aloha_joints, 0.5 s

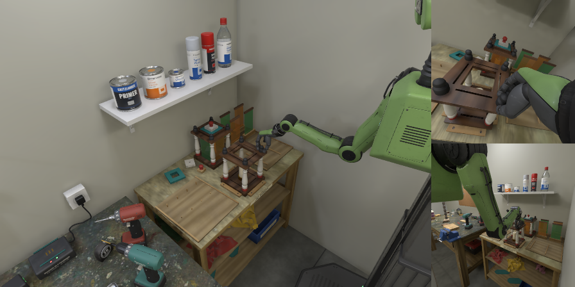R joints 16 3 89 -66 28, 595 -176 223, 9 22 -97, 92 -39 0, 20, tips 14 29 124, 26 62 126, 7 67 125, -10 43 56. Torso joints 899. Base. Camera 141 854 1067, 48 -66 -58, -83 -56 -5
[0.284, 0.060, 1.546, -1.151, 0.482, 0.21, 0.014, 0.029, 0.124, 0.026, 0.062, 0.126, 0.007, 0.067, 0.125, -0.010, 0.043, 0.056, 0.899, 0.000, 0.000, 0.000]

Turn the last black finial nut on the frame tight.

[0.284, 0.061, 1.546, -1.152, 0.483, 0.43, 0.014, 0.021, 0.124, 0.025, 0.076, 0.125, 0.006, 0.078, 0.125, -0.010, 0.042, 0.062, 0.898, 0.000, 0.000, 0.000]
